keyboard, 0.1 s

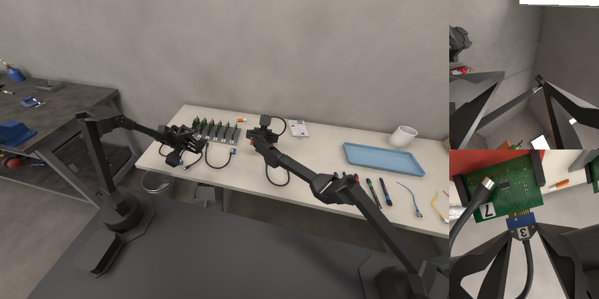R 197 558 711, 22 28 94, -97 -1 23, 34. L -88 392 455, 64 -58 -51, -68 -73 -2, 55. Camera 659, 0 71 71, 100 0 0

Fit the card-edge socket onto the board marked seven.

R> a1 f14 s4 k1 l1 x10
